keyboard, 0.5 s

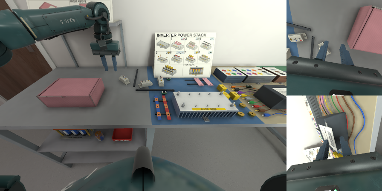R 715 304 284, -1 50 87, 1 87 -50, 32. L -162 220 448, -2 100 4, -100 -2 -1, 34. Base. Head 0 42. Camera 1183, 0 67 74, 100 0 0

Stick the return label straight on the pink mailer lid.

R> a1 r4 w2 x32
